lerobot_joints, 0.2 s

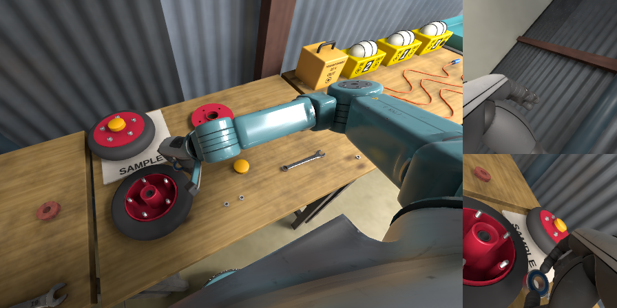R joints 73 33 -87 123 27 -69 60, 446 -22 99, 15 4 -99, 81 57 14, 18, tips 17 23 107, 17 67 108, 7 45 63. L joints 31 99 21 133 34 -80 145, 435 438 631, 100 -9 2, -8 -96 -26, 96, tips 15 12 123, 21 -106 124, 4 -106 125. Torso joints 308. Base. Head -25 54. Camera 135 -31 534, 53 -25 -81, -42 -91 0
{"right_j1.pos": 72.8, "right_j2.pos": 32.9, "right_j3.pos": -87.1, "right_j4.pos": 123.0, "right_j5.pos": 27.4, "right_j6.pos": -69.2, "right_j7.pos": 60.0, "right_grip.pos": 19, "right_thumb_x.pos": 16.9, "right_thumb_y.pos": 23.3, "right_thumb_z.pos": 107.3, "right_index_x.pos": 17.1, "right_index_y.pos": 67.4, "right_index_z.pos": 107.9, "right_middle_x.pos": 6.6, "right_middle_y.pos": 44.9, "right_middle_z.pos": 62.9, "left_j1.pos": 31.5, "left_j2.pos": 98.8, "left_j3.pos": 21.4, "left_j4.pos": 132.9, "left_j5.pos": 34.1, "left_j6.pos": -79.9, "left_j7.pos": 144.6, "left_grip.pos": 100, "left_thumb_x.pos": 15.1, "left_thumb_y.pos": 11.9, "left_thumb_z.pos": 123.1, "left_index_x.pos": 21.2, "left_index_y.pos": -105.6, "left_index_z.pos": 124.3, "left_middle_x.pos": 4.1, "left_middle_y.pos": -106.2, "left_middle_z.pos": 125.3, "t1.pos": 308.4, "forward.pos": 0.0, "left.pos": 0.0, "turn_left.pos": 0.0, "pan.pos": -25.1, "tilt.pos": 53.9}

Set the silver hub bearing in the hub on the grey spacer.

{"right_j1.pos": 74.3, "right_j2.pos": 21.8, "right_j3.pos": -86.7, "right_j4.pos": 115.4, "right_j5.pos": 34.6, "right_j6.pos": -73.9, "right_j7.pos": 60.3, "right_grip.pos": 3, "right_thumb_x.pos": 17.2, "right_thumb_y.pos": 34.9, "right_thumb_z.pos": 102.3, "right_index_x.pos": 19.7, "right_index_y.pos": 53.5, "right_index_z.pos": 102.1, "right_middle_x.pos": 6.6, "right_middle_y.pos": 45.0, "right_middle_z.pos": 62.9, "left_j1.pos": 31.5, "left_j2.pos": 98.6, "left_j3.pos": 21.4, "left_j4.pos": 132.9, "left_j5.pos": 34.0, "left_j6.pos": -79.8, "left_j7.pos": 144.5, "left_grip.pos": 100, "left_thumb_x.pos": 15.1, "left_thumb_y.pos": 11.9, "left_thumb_z.pos": 123.1, "left_index_x.pos": 21.2, "left_index_y.pos": -105.6, "left_index_z.pos": 124.3, "left_middle_x.pos": 4.1, "left_middle_y.pos": -106.1, "left_middle_z.pos": 125.3, "t1.pos": 308.7, "forward.pos": -0.1, "left.pos": -0.2, "turn_left.pos": 0.0, "pan.pos": -25.1, "tilt.pos": 53.9}
